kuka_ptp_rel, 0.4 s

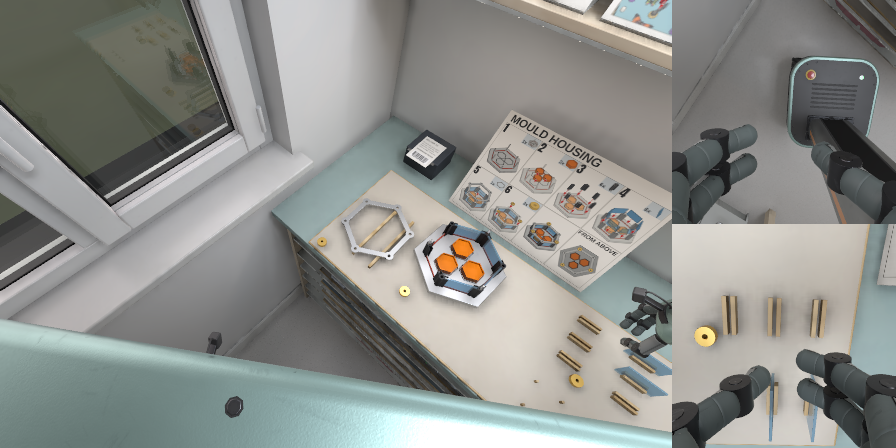R joints -16 63 86 64 -71 26, 355 -575 137, 2 -1 -100, 86 -50 2, 18, tips 0 -18 145, 12 17 146, -12 17 146. L joints -55 1 136 1 -81 91, 131 239 107, 0 0 -100, 0 -100 0, 38, tips 0 28 146, 12 -27 147, -12 -27 147. Torso joints 930. Base. Camera 117 8 826, 51 8 -86, 15 -99 0

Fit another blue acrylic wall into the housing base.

R: PTP_REL {A1 -10.61, A2 6.15, A3 -9.75, A4 12.80, A5 12.42, A6 -7.07}
R: GRIP(17.6)
L: PTP_REL {A1 -0.06, A2 0.03, A3 0.06, A4 0.02, A5 0.02, A6 0.02}
